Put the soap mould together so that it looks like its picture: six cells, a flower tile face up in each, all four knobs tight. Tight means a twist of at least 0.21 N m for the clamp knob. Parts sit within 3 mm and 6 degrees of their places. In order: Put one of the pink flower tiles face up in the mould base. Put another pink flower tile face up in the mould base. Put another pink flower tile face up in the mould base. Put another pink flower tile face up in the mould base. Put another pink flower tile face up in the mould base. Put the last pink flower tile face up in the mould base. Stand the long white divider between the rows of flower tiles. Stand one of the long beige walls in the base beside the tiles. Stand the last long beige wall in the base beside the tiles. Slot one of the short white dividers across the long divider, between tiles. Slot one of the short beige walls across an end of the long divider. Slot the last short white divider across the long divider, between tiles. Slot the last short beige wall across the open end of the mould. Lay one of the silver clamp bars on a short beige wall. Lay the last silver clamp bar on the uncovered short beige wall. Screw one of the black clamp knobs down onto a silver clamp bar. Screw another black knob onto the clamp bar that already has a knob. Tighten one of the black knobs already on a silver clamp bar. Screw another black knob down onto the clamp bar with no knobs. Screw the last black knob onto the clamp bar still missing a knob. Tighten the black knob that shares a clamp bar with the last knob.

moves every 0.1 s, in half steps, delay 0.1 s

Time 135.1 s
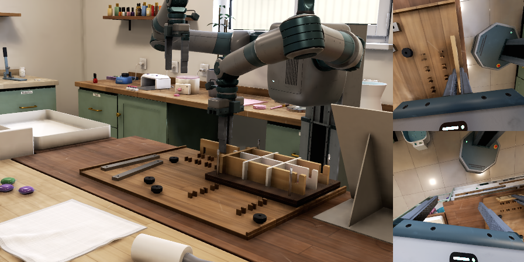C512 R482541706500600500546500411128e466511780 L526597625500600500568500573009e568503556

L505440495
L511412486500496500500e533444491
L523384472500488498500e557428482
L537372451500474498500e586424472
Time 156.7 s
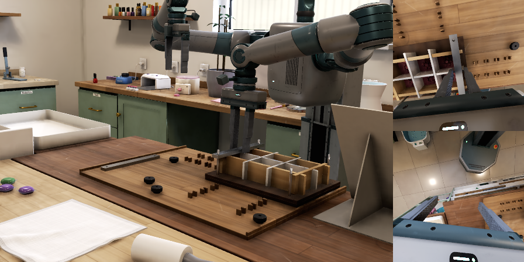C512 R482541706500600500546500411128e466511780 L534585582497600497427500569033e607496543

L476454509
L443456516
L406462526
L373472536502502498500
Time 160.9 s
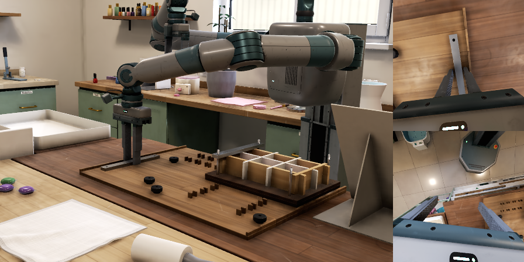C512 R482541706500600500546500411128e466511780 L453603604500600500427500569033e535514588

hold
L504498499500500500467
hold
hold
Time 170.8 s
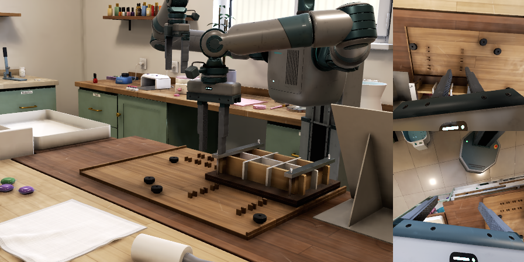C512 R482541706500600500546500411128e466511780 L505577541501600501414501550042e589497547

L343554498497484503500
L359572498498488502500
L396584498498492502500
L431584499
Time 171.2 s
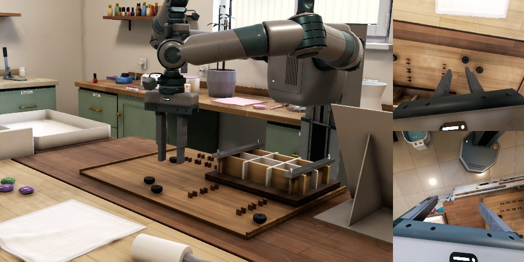C512 R482541706500600500546500411128e466511780 L482587540501600501410501544042e564505559

L466566499
L488544497
L498524498
L502512500
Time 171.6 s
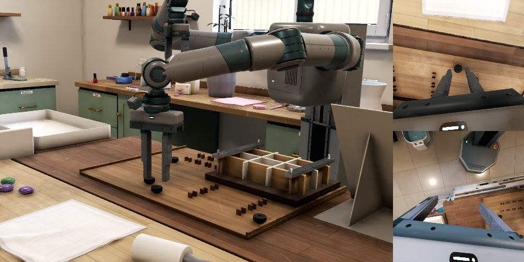C512 R482541706500600500546500411128e466511780 L477596540501600500410500543042e558512562

L502506500
hold
hold
hold
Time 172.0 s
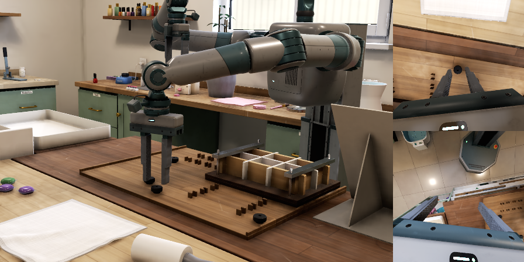C512 R482541706500600500546500411128e466511780 L477597540500600500410500543042e558512562

hold
hold
L504498501
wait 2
L506508499
L508518500
L508528500
L506530501
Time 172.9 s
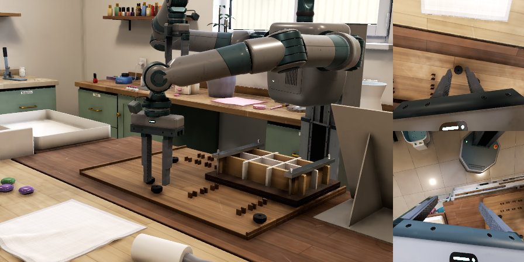C512 R482541706500600500546500411128e466511780 L478598540500600500410500543042e559514562

L502524500
L502518502
hold
hold
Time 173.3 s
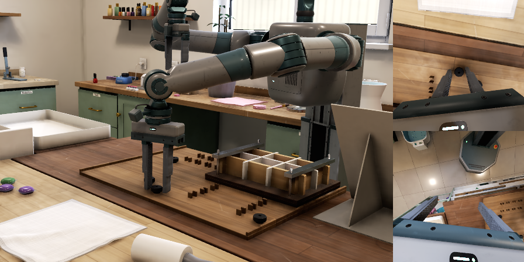C512 R482541706500600500546500411128e466511780 L478603540500600500410500543042e558516562

hold
hold
L502498500502500500460
L502498500502500500460
L502498500500500500466
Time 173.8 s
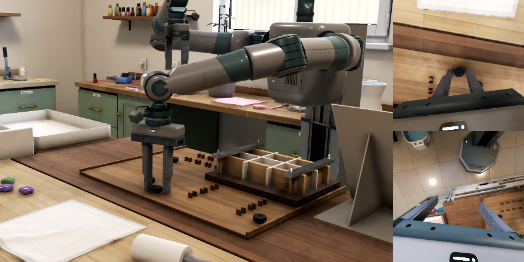C512 R482541706500600500546500411128e466511780 L478603540500600500410500543028e558516562

hold
hold
L503496503
L503490503e495496505
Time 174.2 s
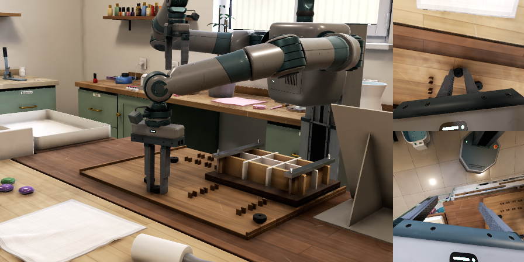C512 R482541706500600500546500411128e466511780 L478603539500600500410500543028e558516562

L504482501e494490507
L504464501
L505442503
L514410511500490500500
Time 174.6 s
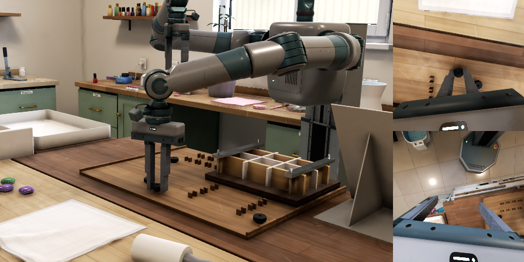C512 R482541706500600500546500411128e466511780 L478600539500600500410500543028e559513562

L526380520500470500500
L546370535500442500500e552404477
L567378550502418500500e570396472
L582404563502402500500e585406469
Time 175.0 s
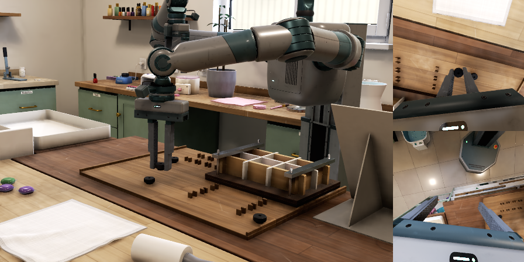C512 R482541706500600500546500411128e466511780 L482583543500600499403500526028e567498558

L597436572502394498500
L604464578502390498500
L611486582502392498500
L614500587502394498500
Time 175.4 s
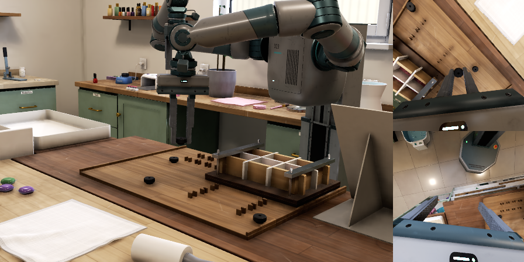C512 R482541706500600500546500411128e466511780 L496573553499600499405499470028e583487552

L603510580504412499500
L582516565504436499500e550482488
L556518545502460498500e528492494
L535518528502478498500
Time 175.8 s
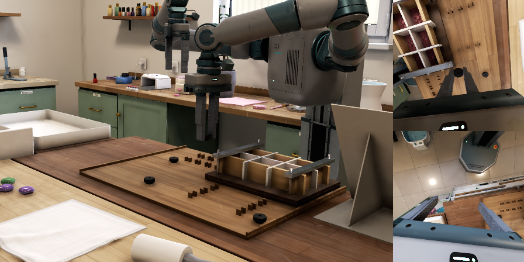C512 R483541706500600500546500411128e466511780 L511574565499600500428499431028e593483550

L521516517
L512512509
L509510506500498500500
hold
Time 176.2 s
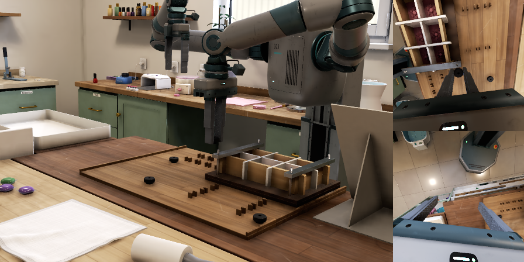C512 R482541706500600500546500411128e466511780 L515577568500600500433500426028e595484549

L503504503
hold
hold
hold
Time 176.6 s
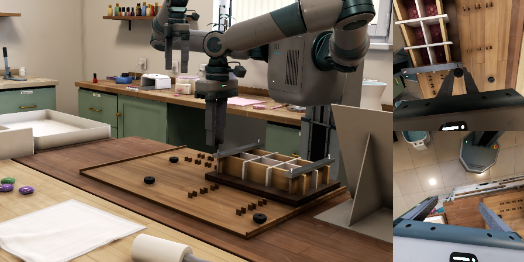C512 R482541706500600500546500411128e466511780 L515578568500600500433500426028e595484549

hold
hold
hold
hold
L500498502
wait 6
L510500494500488500500
